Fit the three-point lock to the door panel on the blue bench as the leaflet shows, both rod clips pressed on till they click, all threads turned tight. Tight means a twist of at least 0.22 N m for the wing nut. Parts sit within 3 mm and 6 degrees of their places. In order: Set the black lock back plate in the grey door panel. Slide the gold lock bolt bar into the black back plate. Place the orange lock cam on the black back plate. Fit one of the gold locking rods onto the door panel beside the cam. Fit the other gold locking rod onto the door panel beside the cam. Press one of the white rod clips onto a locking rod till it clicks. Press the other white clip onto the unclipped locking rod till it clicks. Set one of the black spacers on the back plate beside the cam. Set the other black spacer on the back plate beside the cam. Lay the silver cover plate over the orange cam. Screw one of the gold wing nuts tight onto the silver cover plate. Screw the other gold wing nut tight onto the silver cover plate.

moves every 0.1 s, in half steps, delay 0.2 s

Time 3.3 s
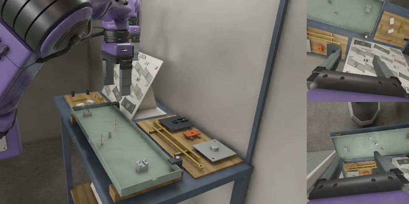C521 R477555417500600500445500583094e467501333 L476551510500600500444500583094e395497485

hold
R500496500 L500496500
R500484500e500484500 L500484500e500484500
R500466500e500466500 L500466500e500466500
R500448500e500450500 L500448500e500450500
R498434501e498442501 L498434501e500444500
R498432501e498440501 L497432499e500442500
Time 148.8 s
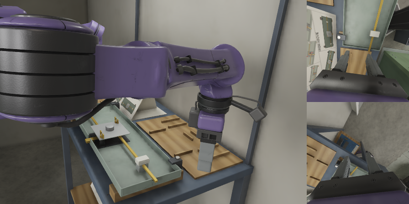C521 R534581369500600500473500404049e477515309 L440581511500600500411500454051e362540542

hold
hold
hold
hold
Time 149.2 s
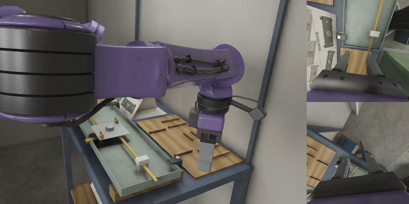C521 R534581369500600500473500404049e477515309 L440581511500600500411500454051e362540542

hold
hold
hold
hold
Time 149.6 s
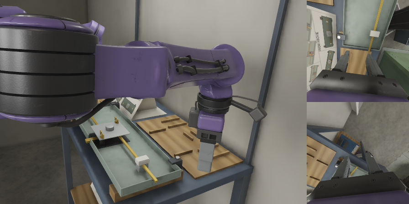C521 R534581369500600500473500404049e477515309 L440581511500600500411500454051e362540542

done
